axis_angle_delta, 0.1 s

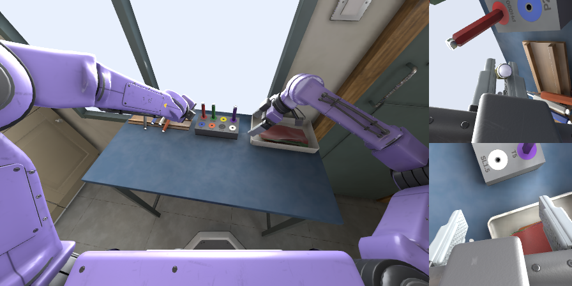R 545 -163 109, 23 44 -87, 94 -32 9, 93. L 626 107 107, 73 -11 -68, -48 63 -62, 15. Base. Head 0 52. Camera 125 0 517, 62 0 -79, 0 -100 0

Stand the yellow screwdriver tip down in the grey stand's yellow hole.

right position: 0.0 0.0 0.0
left position: -0.4 -1.0 0.7; rotation: -0.73 0.20 0.66 10.3; gripper: 0.0
base: 0.0 0.0 0.0
head: -0.2 0.1
